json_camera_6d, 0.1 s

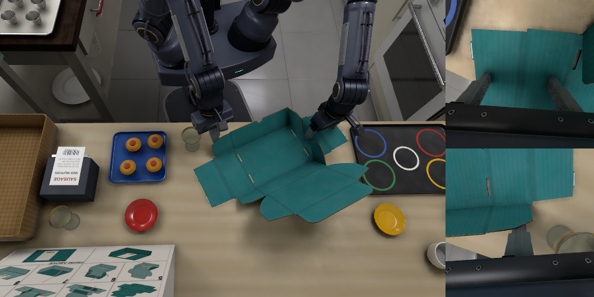R -23 -30 923, 7 61 79, -89 40 -23, 0. L 322 -58 986, -5 41 91, -89 40 -22, 90. Base. Camera 875, 5 -41 -91
{"right": {"position": [-0.023, -0.030, 0.923], "rotation": [0.451, 0.688, -0.568, -0.890, 0.396, -0.227], "gripper": 0.000}, "left": {"position": [0.322, -0.058, 0.986], "rotation": [0.454, 0.821, -0.346, -0.890, 0.397, -0.224], "gripper": 0.090}, "base": [0.000, 0.000, 0.000]}

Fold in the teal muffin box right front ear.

{"right": {"position": [-0.009, -0.005, 0.915], "rotation": [0.448, 0.689, -0.570, -0.891, 0.395, -0.223], "gripper": 0.000}, "left": {"position": [0.322, -0.055, 0.993], "rotation": [0.454, 0.822, -0.343, -0.889, 0.397, -0.226], "gripper": 0.090}, "base": [0.000, 0.000, 0.000]}
